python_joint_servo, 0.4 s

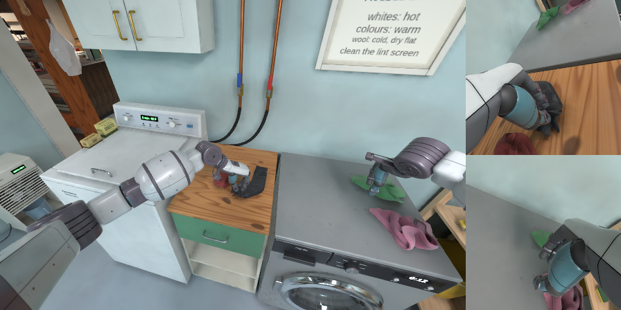R joints 81 69 -74 107 46 -71 69, 709 -439 1009, -1 0 -100, 91 -42 -1, 36, tips 21 30 153, 30 86 154, 6 86 154. L joints 63 36 -56 91 70 -59 -21, 733 71 894, 2 -3 -100, -48 88 -3, 0, tips 21 -47 154, 30 -68 155, 5 -64 155. Torso joints 531. Base. Head 9 37. Camera 161 13 1521, 79 12 -61, 15 -99 0
right.servo_j([1.409, 1.205, -1.285, 1.864, 0.806, -1.231, 1.202])
right.gripper.move(0.036)
right.move_thumb(0.021, 0.030, 0.153)
right.move_index(0.030, 0.086, 0.154)
right.move_middle(0.006, 0.086, 0.154)
left.servo_j([1.106, 0.628, -0.980, 1.589, 1.222, -1.025, -0.364])
left.gripper.move(0.000)
left.move_thumb(0.021, -0.047, 0.154)
left.move_index(0.030, -0.068, 0.155)
left.move_middle(0.005, -0.064, 0.155)
torso.move(0.531)
base.move(0.000, 0.000, 0.000)
head.move(0.151, 0.651)

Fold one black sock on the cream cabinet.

right.servo_j([1.408, 1.205, -1.285, 1.865, 0.806, -1.231, 1.203])
right.move_index(0.030, 0.087, 0.154)
right.move_middle(0.006, 0.087, 0.154)
left.servo_j([1.206, 0.554, -1.029, 1.545, 1.125, -1.184, -0.179])
left.move_thumb(0.025, -0.078, 0.141)
left.move_index(0.029, -0.050, 0.147)
left.move_middle(0.006, -0.053, 0.149)
